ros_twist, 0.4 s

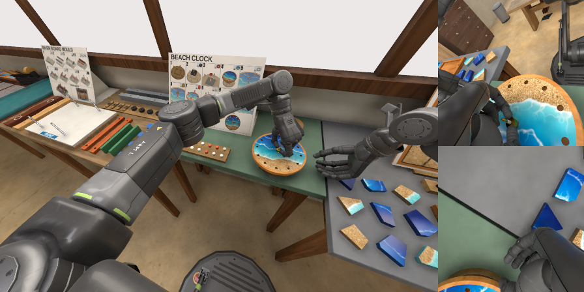R 538 -149 830, 6 83 -56, -4 -55 -83, 21, tips 15 29 124, 21 65 126, 4 65 126, -12 65 122, -27 67 109. L 537 -22 828, 0 0 -100, 71 71 0, 4, tips 17 -33 106, 19 -59 108, 6 -45 63, -10 -43 56, -22 -42 51. Base. Camera 162 29 1251, 59 29 -76, 37 -93 -7

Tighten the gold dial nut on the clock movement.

right_twist: {linear: {x: -0.001, y: 0.001, z: 0.001}, angular: {x: 0.00, y: 0.00, z: 0.00}}
right_gripper: {position: 0.021}
right_thumb: {thumb_x: 0.000, thumb_y: 0.000, thumb_z: 0.000}
right_index: {index_x: 0.000, index_y: 0.000, index_z: 0.000}
right_middle: {middle_x: 0.000, middle_y: 0.000, middle_z: 0.000}
right_ring: {ring_x: 0.000, ring_y: 0.000, ring_z: 0.000}
right_little: {little_x: 0.000, little_y: 0.000, little_z: 0.000}
left_twist: {linear: {x: 0.000, y: 0.001, z: 0.000}, angular: {x: 0.00, y: 0.00, z: 0.00}}
left_gripper: {position: 0.005}
left_thumb: {thumb_x: -0.005, thumb_y: 0.021, thumb_z: 0.008}
left_index: {index_x: -0.004, index_y: -0.024, index_z: 0.012}
left_middle: {middle_x: 0.000, middle_y: 0.000, middle_z: 0.000}
left_ring: {ring_x: 0.000, ring_y: 0.000, ring_z: 0.000}
left_little: {little_x: 0.000, little_y: 0.000, little_z: 0.000}
cmd_vel: {linear: {x: 0.000, y: 0.000}, angular: {z: 0.000}}
